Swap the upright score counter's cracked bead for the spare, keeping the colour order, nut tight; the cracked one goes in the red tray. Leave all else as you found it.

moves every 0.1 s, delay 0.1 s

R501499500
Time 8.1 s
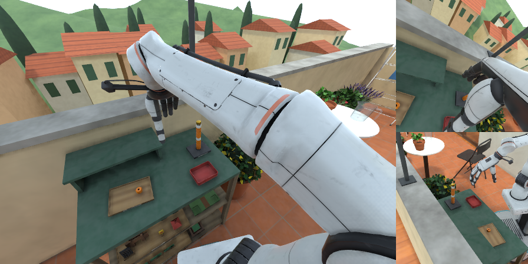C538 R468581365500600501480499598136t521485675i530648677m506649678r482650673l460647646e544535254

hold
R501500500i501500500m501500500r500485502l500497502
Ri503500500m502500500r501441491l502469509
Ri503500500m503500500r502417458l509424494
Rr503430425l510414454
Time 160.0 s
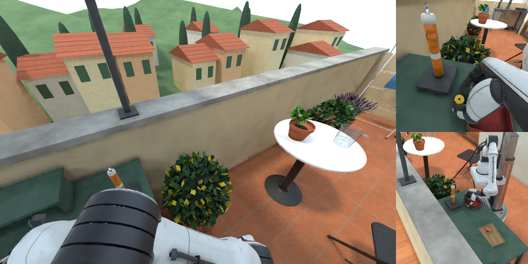C538 R408672314477585546589500545020t521538676i522596678m508562605r486557594l470556585e477556265

Rt500501500i500498500
Rt500505498i501494498m500500498r500500498l501500498
Rt500512496i502488496m500500495r500500496l501500496
Rt500516495i502485495r500500496
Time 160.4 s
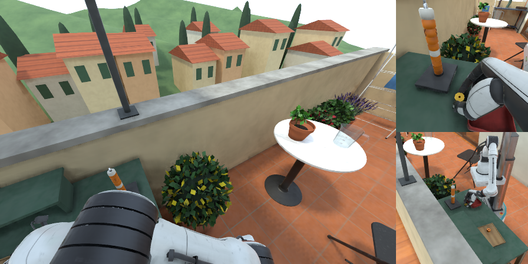C538 R408674314476585546589501545010t522544677i522589678m508562605r486557594l470556585e476557265

Rm500500495r500500496l501501496
Rt500517495i502485495m500500496r500500496l501501496
R501498500m500500496r500500496
R501492501499500499500t501516496m500500496r500501496l500501497
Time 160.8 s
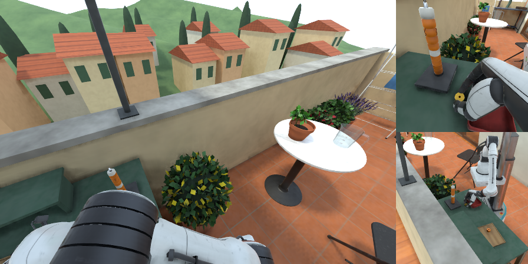C538 R408674314476586546589501545008t522545676i522587678m509562599r486557588l470557579e476557265

R500485501497500498500t501513496i501488496m500500496r500501496l500501497
R499483502492500496500t502512497i501489497m500500496r500501496l500501497
R499486503487500494500t502510498i501491498m500500496r499501496l500501497
R499488504484500492500t503512497i502489497m500500496l500501497
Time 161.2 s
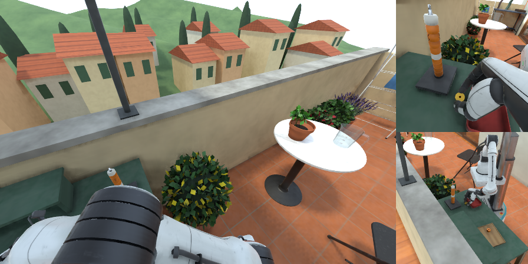C538 R408669314479589541589500545008t521546676i522588678m509563594r486558583l470558575e478555267

R498488505483500492500t502510498i502490497m500501497r499502498l500501498
R498489505483500492500t501508498i501492497m500501497
R499491504484500492500t501510497i501490497r500502499
R499492504486500493500t501512497i501489497r500502499
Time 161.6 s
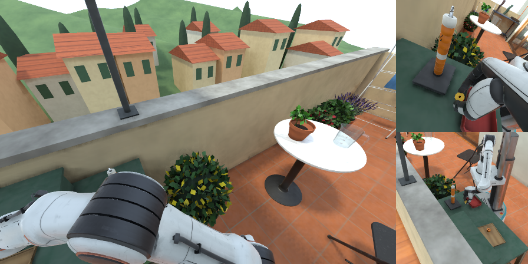C538 R408665315491598518589500545009t522545676i522588678m509564589r486559580l469559572e478556272

R499493504488500494500t502513496i502487496
R499496502493500497500t502511497i502488497
R500498500497500499500t502513496i502486496
Rt501507498i501492498
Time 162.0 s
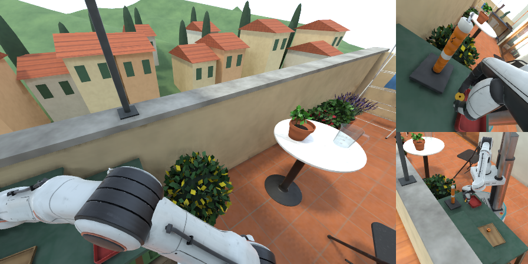C538 R408663315500600500589500545008t522546676i522588678m509564588r486561579l469559572e475559277

Rt501505499i501493498
hold
hold
R501499501t500507498i500494498
